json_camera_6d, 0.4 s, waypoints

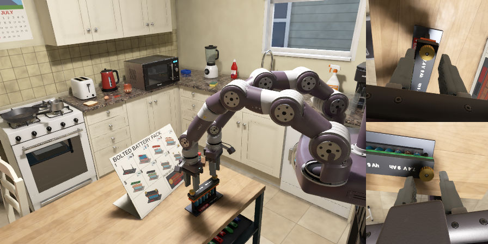R 148 224 1202, 8 91 40, 46 -39 80, 39. L 38 272 1107, 6 92 39, -70 -24 67, 39. Base. Camera 831, -5 -92 -40
{"right": {"position": [0.148, 0.224, 1.202], "rotation": [-0.884, -0.122, 0.451, 0.461, -0.386, 0.799], "gripper": 0.039}, "left": {"position": [0.038, 0.272, 1.107], "rotation": [-0.711, 0.318, -0.627, -0.700, -0.240, 0.673], "gripper": 0.039}, "base": [0.000, 0.000, 0.000]}

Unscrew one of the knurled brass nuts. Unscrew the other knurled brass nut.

{"right": {"position": [0.149, 0.249, 1.213], "rotation": [-0.884, -0.127, 0.449, 0.461, -0.383, 0.800], "gripper": 0.039}, "left": {"position": [0.040, 0.296, 1.118], "rotation": [-0.711, 0.316, -0.628, -0.700, -0.244, 0.671], "gripper": 0.039}, "base": [0.000, 0.000, 0.000]}
